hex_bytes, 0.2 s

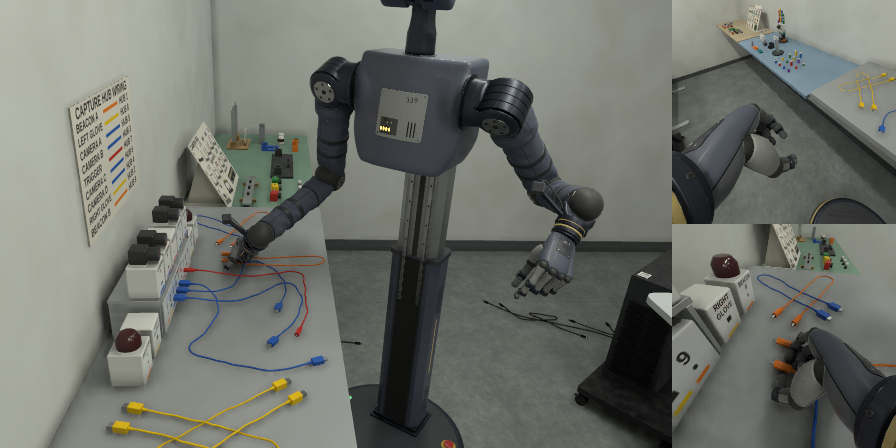R -296 777 1451, -56 83 2, 4 0 100, 13, tips 17 27 106, 17 67 108, 6 44 74, -10 40 66, -21 39 60. L 399 536 951, -51 85 10, 20 0 98, 17, tips 15 -24 124, 15 -69 125, 6 -43 74, -10 -40 66, -22 -39 59. Base. Camera 776, 2 40 92, 100 -5 0

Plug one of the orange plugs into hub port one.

7FD7FB805800800800DF180681A80080A7E9800800800800800800800800800800800800800800800800D40800800800800800800800800800800800800800800800800800800
